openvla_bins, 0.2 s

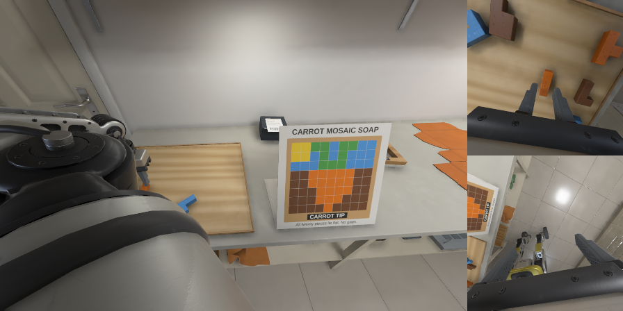R 413 119 26, 0 74 67, 66 50 -56, 110. L -308 88 552, 1 74 67, -100 6 -6, 30. Base. Head 49 42. Camera 498, 0 -74 -67

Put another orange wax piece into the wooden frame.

128 128 128 128 128 128 255 127 138 138 128 128 128 69 128 128 128 128 128
